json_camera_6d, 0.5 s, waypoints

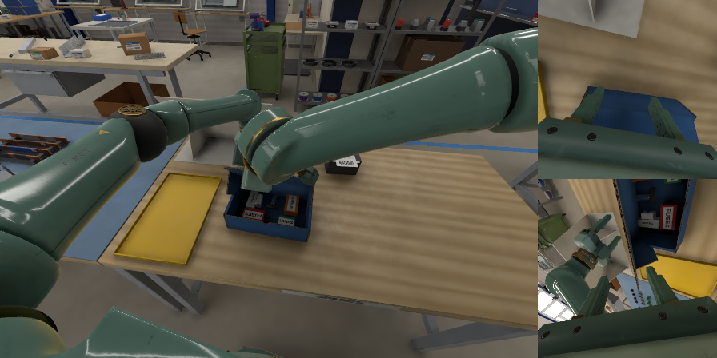R -39 -33 450, -23 3 97, -14 99 -6, 58. L -28 -52 701, 17 71 68, 97 0 -25, 70. Base. Head 17 46. Camera 1428, 0 -70 -72
{"right": {"position": [-0.039, -0.033, 0.450], "rotation": [0.963, 0.145, 0.227, -0.135, 0.989, -0.059], "gripper": 0.058}, "left": {"position": [-0.028, -0.052, 0.701], "rotation": [0.173, -0.707, 0.686, 0.969, -0.001, -0.246], "gripper": 0.070}, "base": [0.000, 0.000, 0.000], "head": [0.289, 0.802]}

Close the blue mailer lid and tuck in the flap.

{"right": {"position": [-0.054, -0.021, 0.488], "rotation": [0.964, 0.158, 0.213, -0.149, 0.987, -0.055], "gripper": 0.020}, "left": {"position": [-0.033, -0.009, 0.713], "rotation": [0.197, -0.703, 0.683, 0.965, 0.016, -0.261], "gripper": 0.070}, "base": [0.000, 0.000, 0.000], "head": [0.289, 0.802]}
